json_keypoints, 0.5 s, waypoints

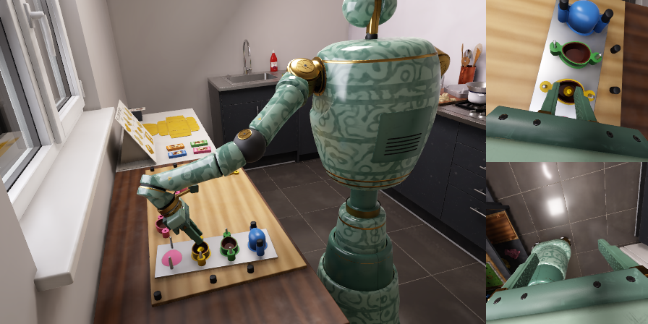R 434 -279 104, 0 0 -100, 0 -100 0, 110. L -114 645 78, -5 -49 -87, -100 10 1, 28. Base. Camera -986 705 695, 89 -22 -40, -27 -96 -6
{"right": {"points": [434.1, -278.7, 224.1, 434.1, -213.7, 104.0, 434.1, -343.7, 104.1]}, "left": {"points": [-107.1, 702.9, 183.1, -137.6, 646.9, 78.6, -89.8, 642.3, 78.2]}, "base": [0.0, 0.0, 0.000]}

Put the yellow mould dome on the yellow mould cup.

{"right": {"points": [434.4, -279.0, 223.9, 434.5, -214.0, 103.9, 434.4, -344.0, 103.8]}, "left": {"points": [49.8, 626.2, 209.8, 5.7, 590.9, 98.4, 73.0, 575.5, 98.0]}, "base": [0.2, 0.0, 0.000]}
